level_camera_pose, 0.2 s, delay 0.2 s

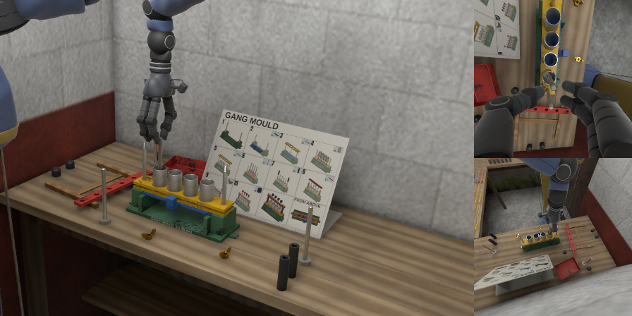R -189 613 1603, -1 99 -14, -48 -13 -87, 29, tips 0 -27 176, 15 25 178, -15 25 178. Base. Camera 860, 2 39 92, 100 -6 0
R453653651499599486452487413029t500500500i500500500m500500500 B500500500

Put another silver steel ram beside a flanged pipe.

R435650641500600493452494412030i500501500
